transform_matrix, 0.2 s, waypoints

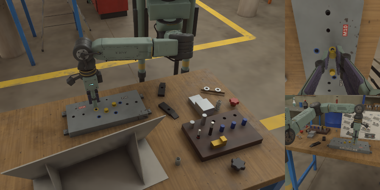R 609 -367 76, 0 0 -100, -97 -25 0, 16. Base. Camera 1359 -198 731, -76 3 -65, 6 100 -2
matrix: 0.251 -0.968 -0.001 0.609 -0.968 -0.251 0.001 -0.367 -0.001 0.000 -1.000 0.076; gripper: 0.016
base: 0.000 0.000 0.000

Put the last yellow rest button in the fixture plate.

matrix: 0.251 -0.968 -0.001 0.609 -0.968 -0.251 0.002 -0.367 -0.002 0.000 -1.000 0.065; gripper: 0.008
